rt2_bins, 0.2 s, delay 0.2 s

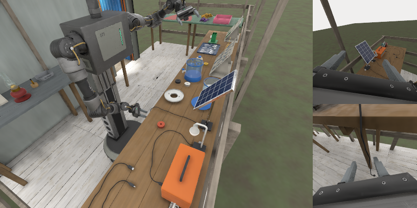R 274 51 695, 66 46 -59, 58 -82 0, 50. L 452 433 1370, 66 -73 -19, -74 -59 -32, 110. Camera 825 -646 1635, -39 62 -68, 87 50 -4

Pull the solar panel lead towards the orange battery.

0 128 128 128 128 128 128 139 128 128 128 128 128 128 0
